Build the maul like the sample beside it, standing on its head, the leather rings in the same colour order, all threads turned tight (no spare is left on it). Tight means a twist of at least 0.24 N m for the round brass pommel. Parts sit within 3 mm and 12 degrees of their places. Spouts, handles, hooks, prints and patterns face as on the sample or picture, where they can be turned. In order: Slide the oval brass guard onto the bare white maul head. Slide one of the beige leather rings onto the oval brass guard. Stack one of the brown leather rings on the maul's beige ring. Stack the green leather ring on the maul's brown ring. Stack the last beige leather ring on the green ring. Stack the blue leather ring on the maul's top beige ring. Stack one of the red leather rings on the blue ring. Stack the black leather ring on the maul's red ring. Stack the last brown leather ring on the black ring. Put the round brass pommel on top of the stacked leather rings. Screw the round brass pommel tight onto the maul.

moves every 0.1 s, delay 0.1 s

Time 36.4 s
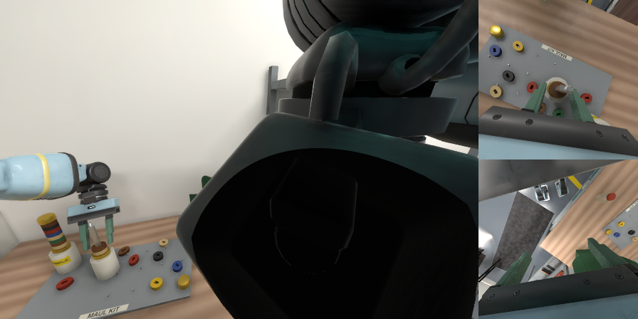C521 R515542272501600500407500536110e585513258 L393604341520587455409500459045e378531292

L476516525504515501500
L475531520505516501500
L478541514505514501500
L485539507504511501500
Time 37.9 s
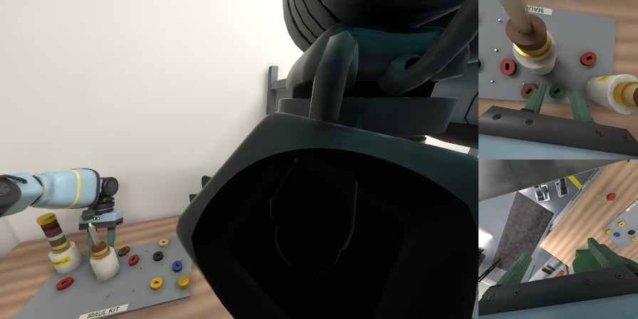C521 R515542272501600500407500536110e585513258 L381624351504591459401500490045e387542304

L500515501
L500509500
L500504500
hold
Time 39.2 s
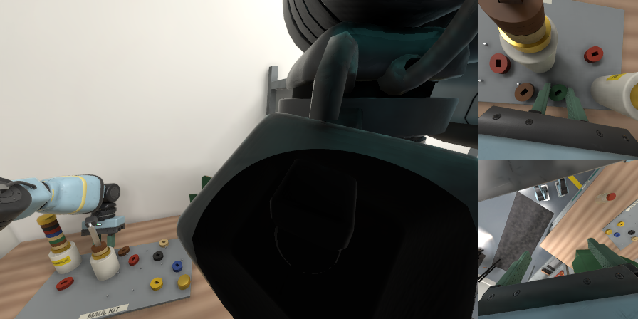C521 R515542272501600500407500536110e585513258 L381630351504591459401500490031e388545305

L502461499501507500500e495475491
L504451497500512500500e497469489
L508447497500515500500
L510448496500515501500
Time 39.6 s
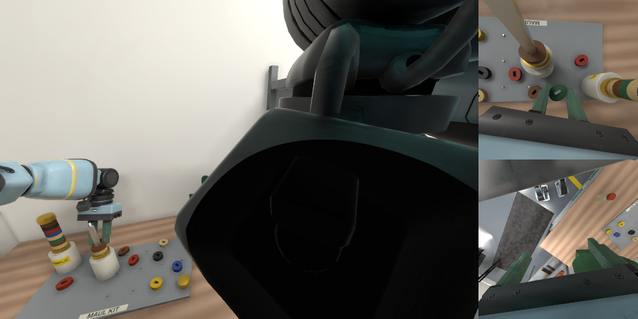C521 R515542272501600500407500536110e585513258 L382615351501592460400500499031e386535301

L512449495499515501500
L513448494499515500500
L516451493500516500500
L519457491500515500500
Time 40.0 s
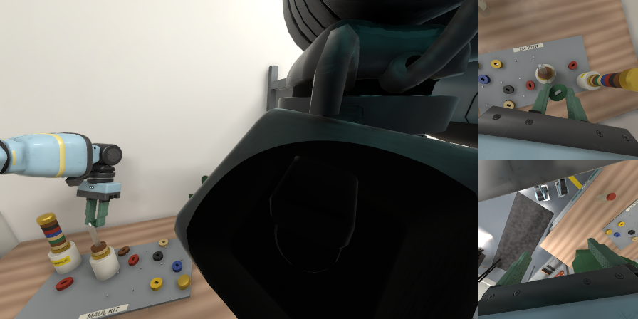C521 R515542272501600500407500536110e585513258 L388590348490592461403500524031e385524296

L521471491499513500500
L520487492499510500500
L512497495
L504500498500501500500
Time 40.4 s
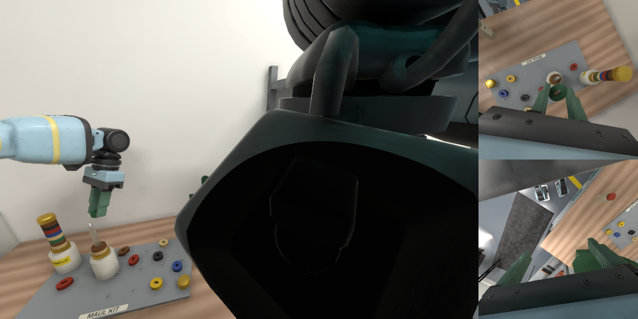C521 R515542272501600500407500536110e585513258 L396580345483591463409500541031e386517292

hold
hold
hold
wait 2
L497500493
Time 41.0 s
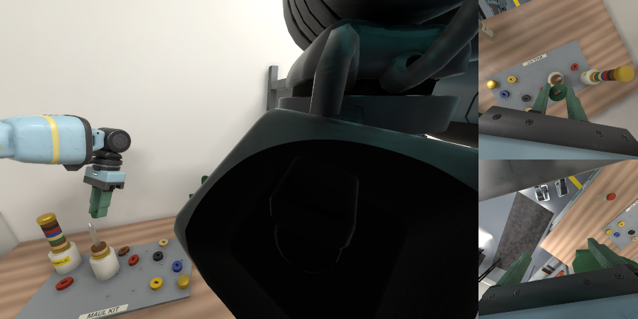C521 R515542272501600500407500536110e585513258 L396580345483591463409500541031e386516291

L495500486e489498487
L494500485e489498487
L496501489
L498502494
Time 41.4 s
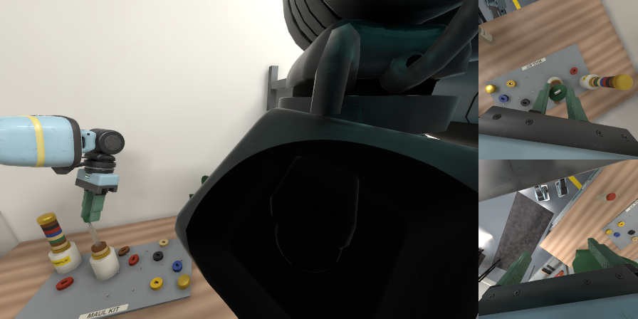C521 R515542272501600500407500536110e585513258 L395580340484591463409500541031e383516288

L499503497
L499507499
L499511500
L500514500
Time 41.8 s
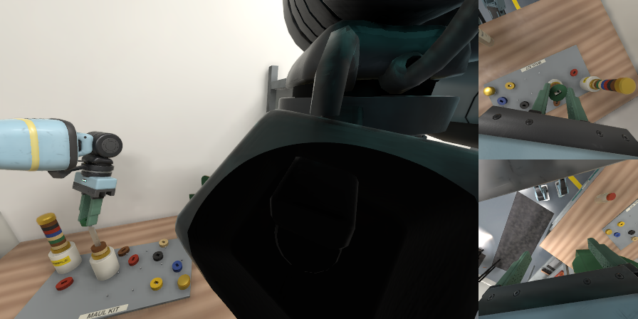C521 R515542272501600500407500536110e585513258 L394582339483591463409500541031e381517286

L500516500
L500520500
L500526500
L500531500
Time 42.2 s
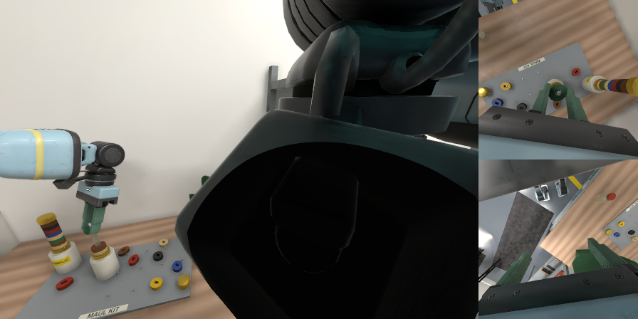C521 R515542272501600500407500536110e585513258 L394590338483591463409500541031e380519288

L500532500
L500524500
L500515500501500500512
hold
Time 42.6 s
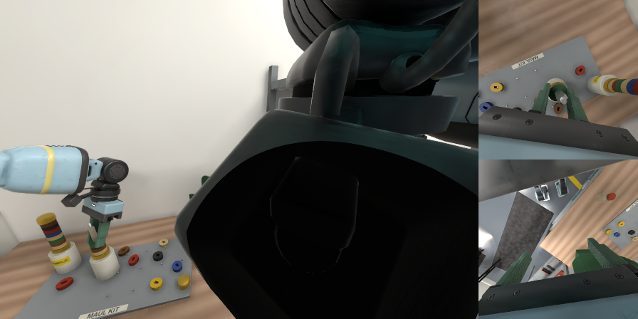C521 R515542272501600500407500536110e585513258 L394601338483591462409500541031e380524290

L501502500
hold
hold
hold
L501497503500504500500
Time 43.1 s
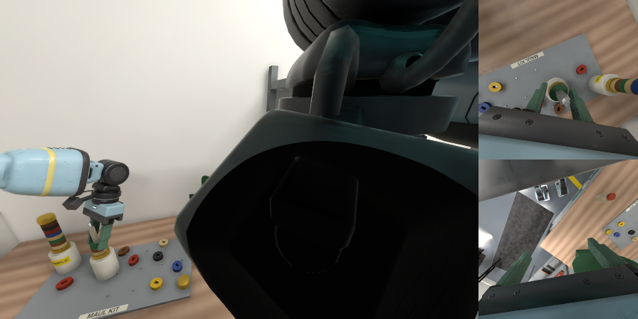C521 R515542272501600500407500536110e585513258 L394603338483591463409500541043e380524290

L503495506500509500500
L505494510500514500500
L506494512500517500500
L507494512500519500500
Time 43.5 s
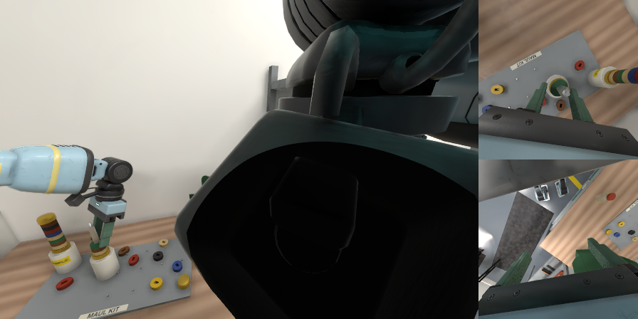C521 R515542272501600500407500536110e585513258 L395601341479591465414500552043e382523292

L508496511500519500500
L510498511500519500500
L510500511500519500500
L511501511500519500500
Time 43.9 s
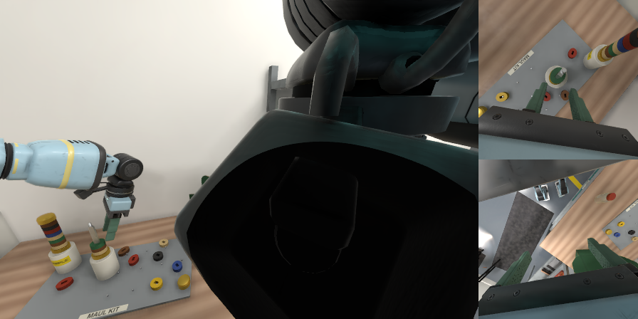C521 R515542272501600500407500536110e585513258 L399600346470591472432500573043e386521295

L511503510500518500500
L512505510501519500500
L512507510501519500500
L513508510500519500500
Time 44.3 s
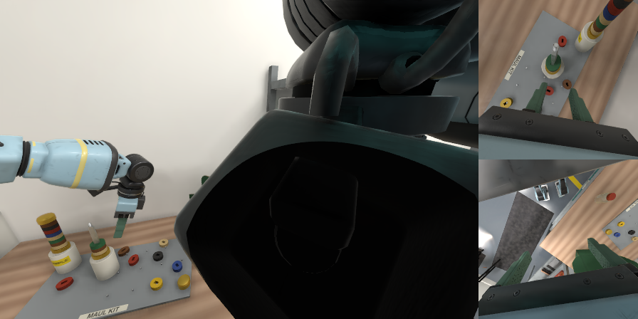C521 R515542272501600500407500536110e585513258 L403601350464591482455500590043e390520297

L513508509500519500500
L513508508500519500500
L513508509501518500500
L513508509501518500500
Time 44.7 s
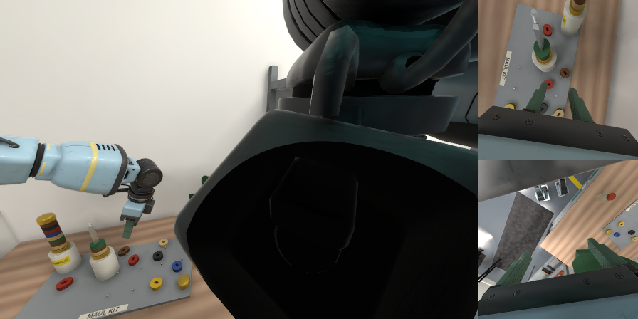C521 R515542272501600500407500536110e585513258 L409604354460591492483500598043e393521300

L513509509500519500500
L513509509500519500500
L513508509500519500500
L513508509500519500500
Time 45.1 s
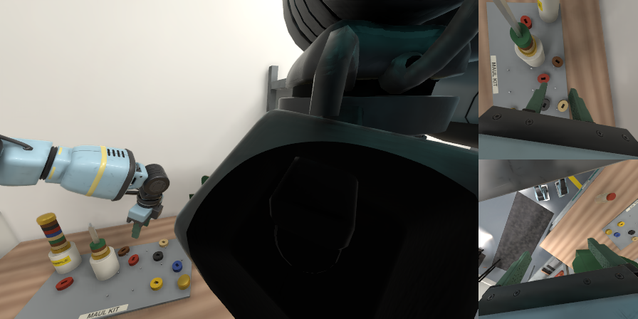C521 R515542272501600500407500536110e585513258 L415608358459591504510500599043e395521302

L513509509500519500500
L512509508501519500500
L511510508501519500500
L510510508500519500500
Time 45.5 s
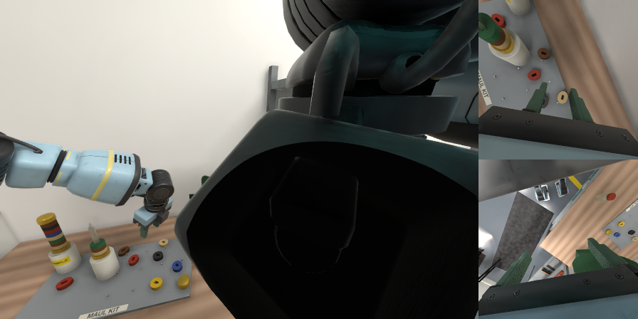C521 R515542272501600500407500536110e585513258 L420612362462591515538500592043e397522303

L510511507500519500500
L509511506500518500500
L508512505500518500500
L507513505500519499500
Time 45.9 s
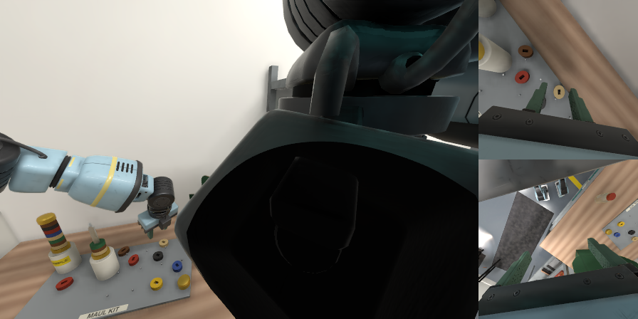C521 R515542272501600500407500536110e585513258 L424616365468591525562500578043e397524304

L505513504500518499500
L502512502500514500500
L501509500501510500500
L500505499500506500500
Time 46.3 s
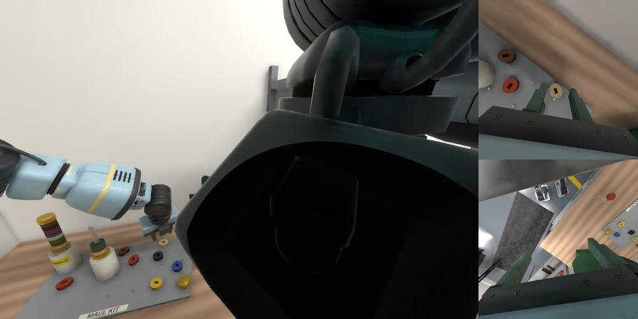C521 R515542272501600500407500536110e585513258 L427622366476591532580500560043e395527304

L500501500500502500500
hold
hold
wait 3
L500508500
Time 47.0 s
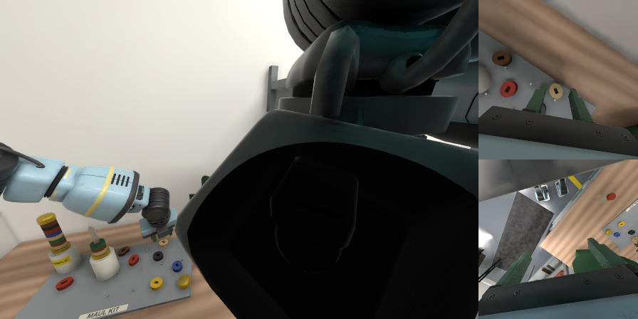C521 R515542272501600500407500536110e585513258 L427623366477591534583500556043e394527304

L499516500
L499519500
L500516499
L500509499
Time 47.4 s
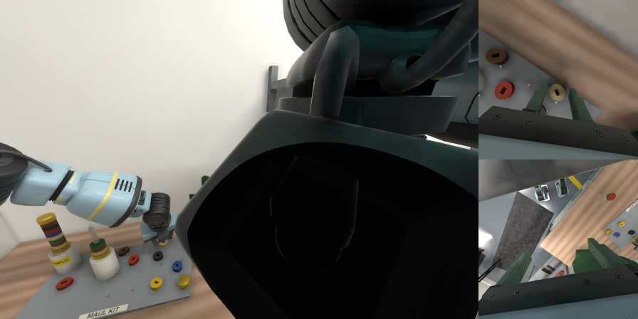C521 R515542272501600500407500536110e585513258 L426627366477591534583500556043e395529306

L500503500
hold
L500500500500500500475
hold
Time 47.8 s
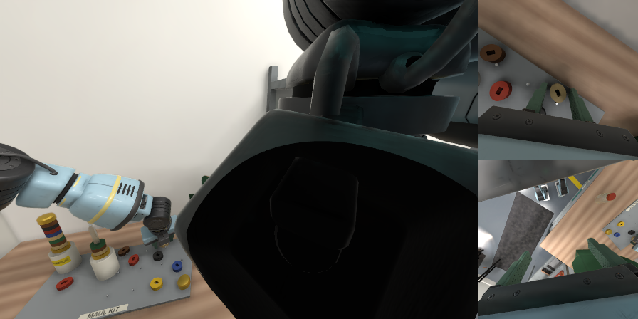C521 R515542272501600501407500536110e585513258 L426631366477591534583500556043e396530307

hold
hold
hold
hold
L500488500
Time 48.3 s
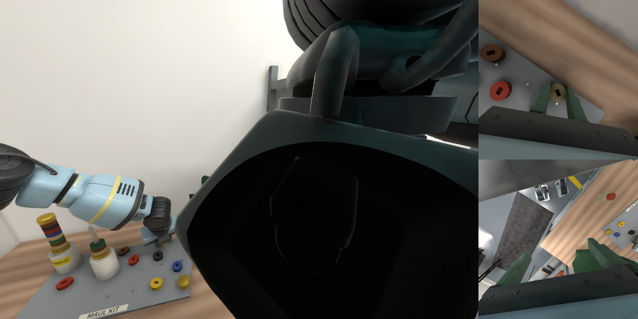C521 R515542272501600500407500536110e585513258 L426631366477591534583500556029e396530306

L500475500500498500500
L497461497500492500500
L493453492500487500500
L487450487500485500500
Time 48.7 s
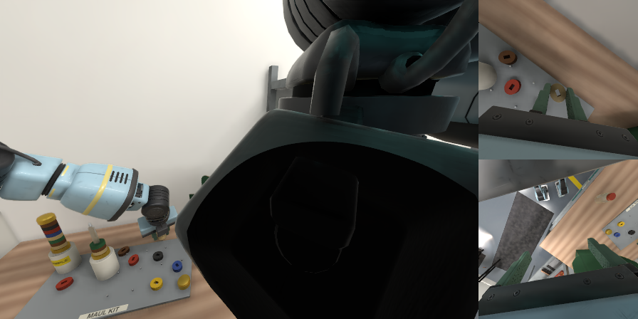C521 R515542272501600500407500536110e585513258 L426621366475591533580500560029e394526303

L483451482499484500500
L480453479499484500500
L479454478500483500500
L478455476500483501500
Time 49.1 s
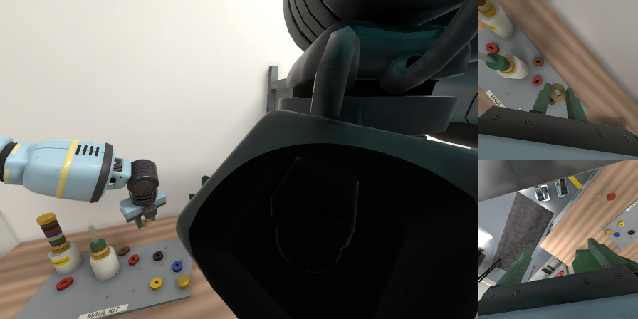C521 R515542272501600500407500536110e585513258 L418597358469591526562499578029e387518294

L475458474499483501500
L471467469499482501500
L468479466500482500500e476504471
L470490470500486500500
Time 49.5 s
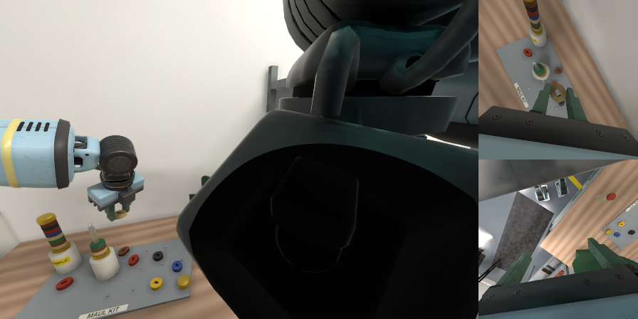C521 R515542272501600500407500536110e585513258 L408581346463591517540500592029e378515282

L478498477499490501500
L488502488
hold
L500500500500499500500
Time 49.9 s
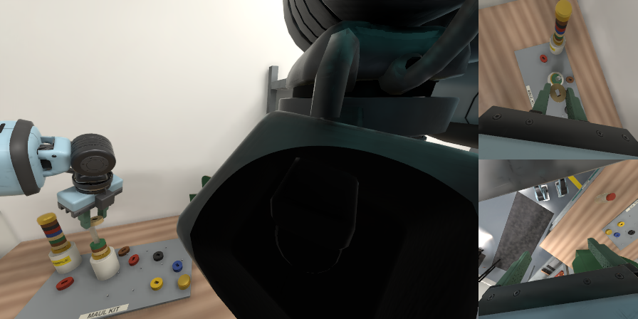C521 R515542272501600500407500536110e585513258 L400580338461591512529500596029e371519274

hold
hold
hold
hold
L492501502500501500500
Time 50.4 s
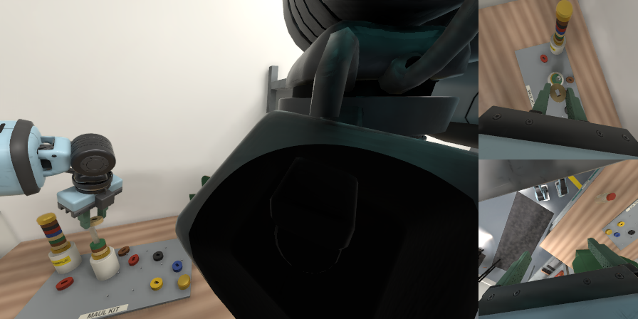C521 R515542272501600500407500536110e585513258 L400580338461591512528500596029e371519274

L484501504500502500500
L484502505500502500500
L489502504
L494502502
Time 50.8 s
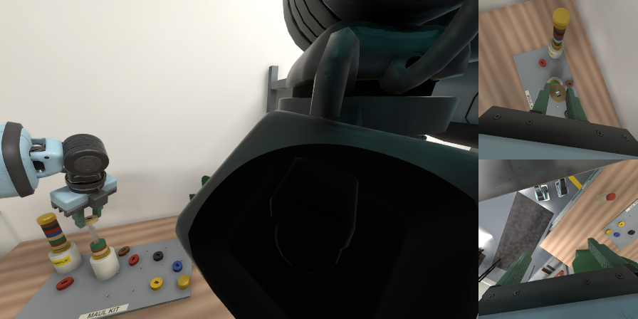C521 R515542272501600500407500536110e585513258 L395581339462592512530500595029e368522272

L497503501
L498507500500501500500
L499511500
L500514500
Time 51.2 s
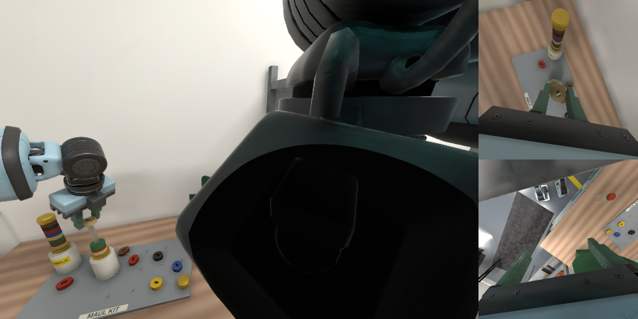C521 R515542272501600500407500536110e585513258 L393582340461591513531500595029e367524272

L500516500
L500519500
L500521500
L500525500
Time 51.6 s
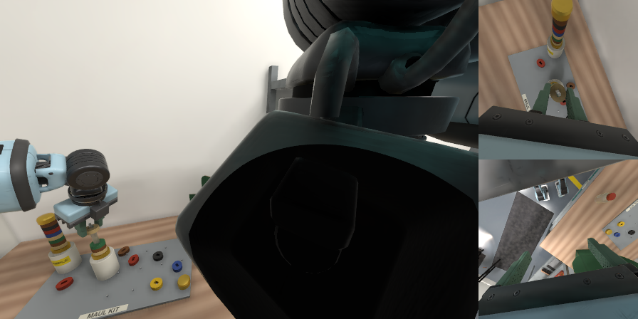C521 R515542272501600500407500536110e585513258 L393589340461591513531500595029e367527273

L500526500
L500520500
L500512500500500500512
L500505500
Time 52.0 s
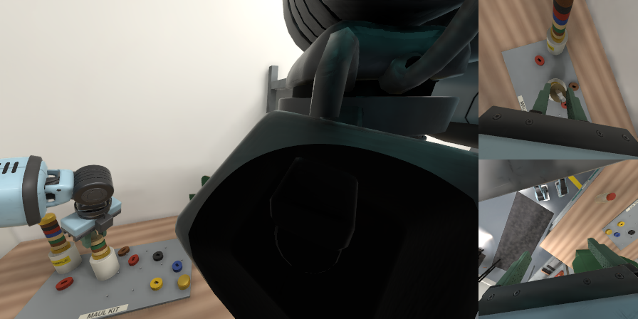C521 R515542272501600500407500536110e585513258 L393599339461591513531500595029e366531275

hold
hold
L500500500
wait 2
L509495498500502500500
L520490495501505501500
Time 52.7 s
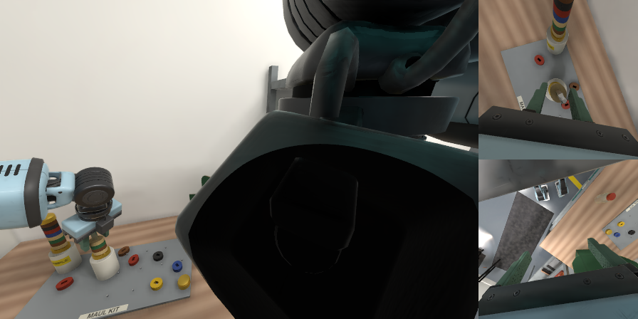C521 R515542272501600500407500536110e585513258 L393600339461591513531500595041e366531275

L534491496501509502500
L543498498501511503500
L547509502501511502500
L548517505501511502500
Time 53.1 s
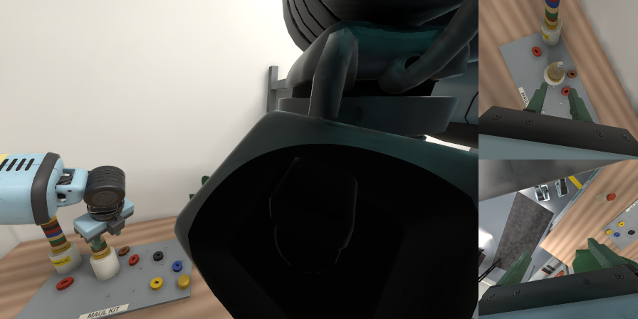C521 R515542272501600500407501536110e585513258 L406598338461590518542500591041e372525280

L548521506501512501500
L547522507501512501500
L547523507501511501500
L547523507501511501500
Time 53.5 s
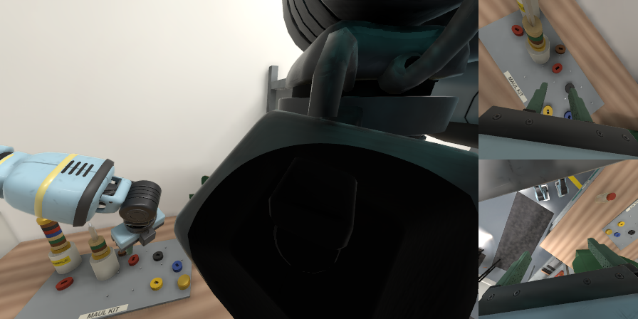C521 R515542272501600500407501536110e585513258 L426606340462589526557500582041e388517294

L543526506502512501500e533516529
L537529505502512501500e521531527
L524528504502510501500e513529520
L511523503501507500500e505520511
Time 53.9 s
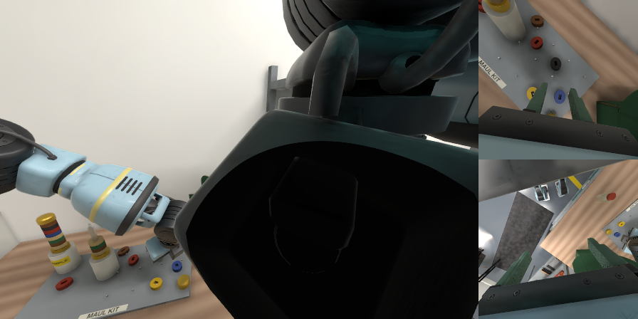C521 R515542272501600500407500536110e585513258 L443615342464587533568501573041e404523308

L504513501e500513505
hold
hold
hold
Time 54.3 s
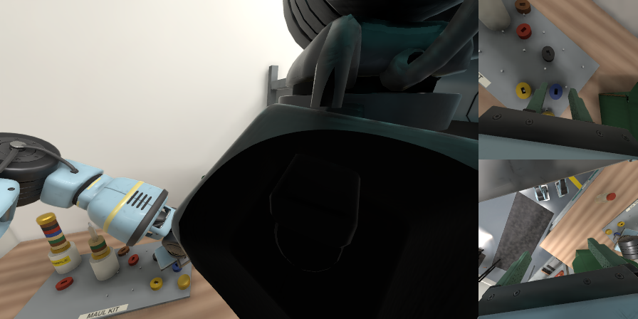C521 R515542272501600500407500536110e585513258 L448623343466587537574500567041e406529311

hold
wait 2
L499508500
L498516501
L499519501
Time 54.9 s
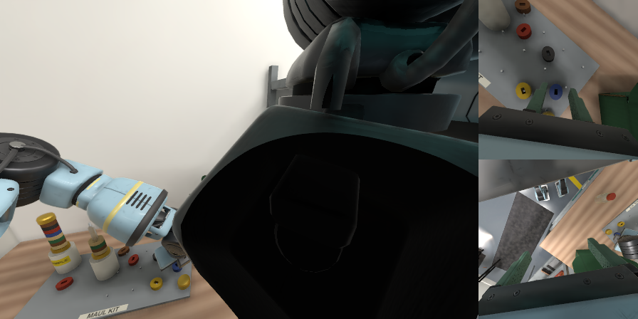C521 R515542272501600500407500536110e585513258 L448623343467587537574500567041e406529311

L500516500e501515505
L500510500
L499503500501500500500
hold
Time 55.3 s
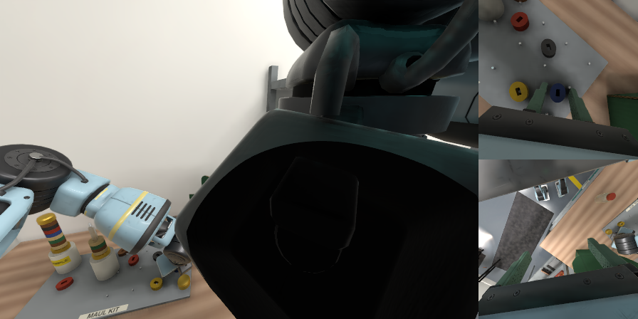C521 R515542272501600500407500536110e585513258 L447631343466587537574501567041e406534313

L499502500500500500474
hold
hold
hold
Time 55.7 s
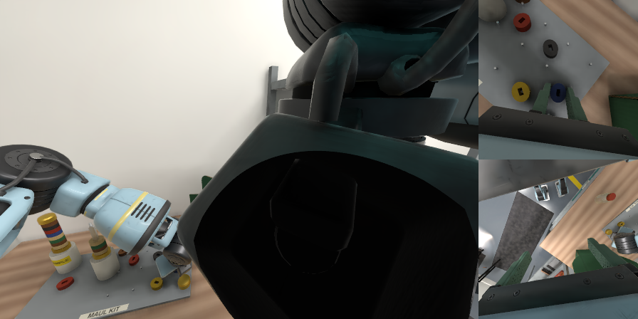C521 R515542272501600501407500536110e585513258 L447631343466587537574501567028e406534313

hold
hold
L501490502
L501478502500498499500
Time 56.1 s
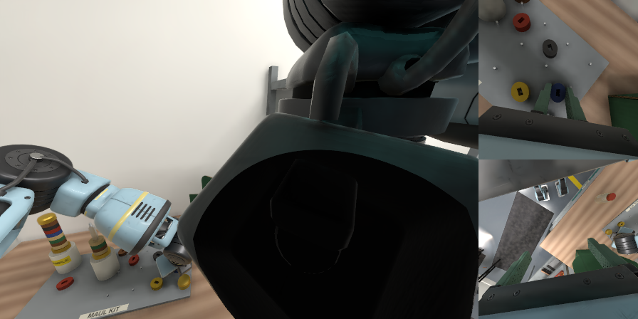C521 R515542272501600500407500536110e585513258 L447630343466587537574501567027e406534313

L497466501500491500500
L492460499500486500500
L485458499500483500500
L479460499500482500500e482489486
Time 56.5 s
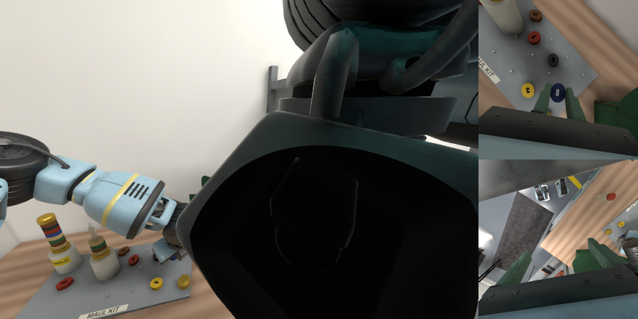C521 R515542272501600500407500536110e585513258 L446618343463587533566500575027e403528309

L474463498500481500500
L472464498500482500500
L472463498500482501500
L472463498499482501500
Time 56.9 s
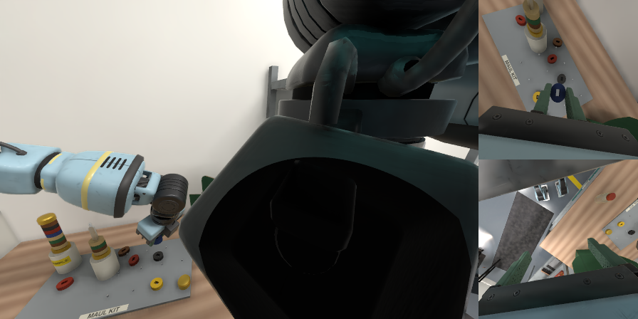C521 R515542272501600500407500536110e585513258 L434599343455587521541499591027e395523302

L471465498499482501500
L470467498500482500500
L468474498500482500500e486494484
L464480498500482500500e489490483
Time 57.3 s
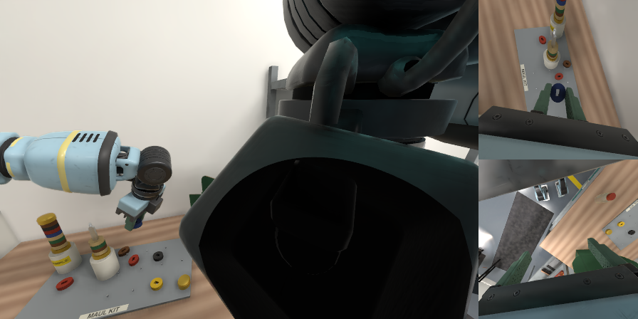C521 R515542272501600500407500536110e585513258 L422585342451587508515500599027e387521296

L461488497500482501500e490489483
L460494497500483501500e491491484
L466499498500486500500e491497488
L476501499500490500500e494499492
